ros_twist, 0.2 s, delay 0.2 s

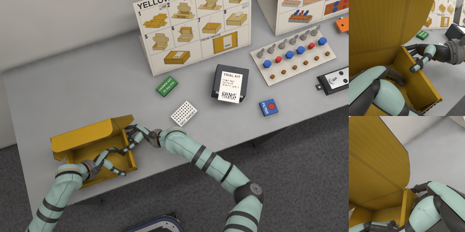R 536 -109 905, -9 98 -20, 89 -2 -46, 49, tips 14 -6 104, 20 85 105, 4 27 67. L 461 -85 899, -44 -68 -59, -89 22 41, 76, tips 16 5 105, 12 -86 104, 3 -82 106. Base. Camera 281 -213 1932, 26 -9 -96, -34 -94 0

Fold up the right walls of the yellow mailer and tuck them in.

right_twist: {linear: {x: -0.005, y: 0.002, z: -0.015}, angular: {x: -0.04, y: -0.34, z: 0.00}}
right_gripper: {position: 0.050}
right_thumb: {thumb_x: 0.000, thumb_y: 0.000, thumb_z: 0.000}
right_index: {index_x: 0.000, index_y: 0.000, index_z: 0.000}
right_middle: {middle_x: -0.002, middle_y: 0.007, middle_z: 0.016}
left_twist: {linear: {x: -0.002, y: -0.002, z: 0.001}, angular: {x: 0.01, y: -0.03, z: -0.08}}
left_gripper: {position: 0.053}
left_thumb: {thumb_x: -0.002, thumb_y: 0.019, thumb_z: -0.001}
left_index: {index_x: 0.001, index_y: -0.013, index_z: -0.002}
left_middle: {middle_x: -0.001, middle_y: -0.006, middle_z: 0.000}
cmd_vel: {linear: {x: 0.000, y: 0.000}, angular: {z: 0.00}}
